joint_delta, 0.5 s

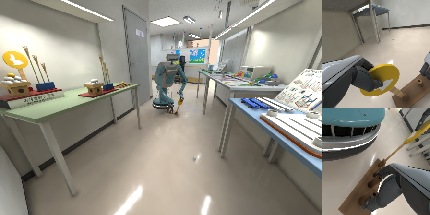R joints 23 11 -35 53 37 -35 -73, 322 -157 170, -6 -30 -95, 15 94 -30, 77, tips 15 2 125, 22 95 125, 4 94 125. L joints 43 40 -97 84 -64 -30 150, 369 120 290, -4 -47 -88, -98 17 -5, 4, tips 15 -38 124, 21 -56 125, 4 -57 125. Torso joints 17. Base. Camera 1681 -1709 1036, -66 65 -37, 70 71 -1

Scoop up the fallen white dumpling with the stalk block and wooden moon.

R500501500497499500499484t502516500i498485501m501495500 L516565501592553496443496t501480492i499514494m501506497 B500500500
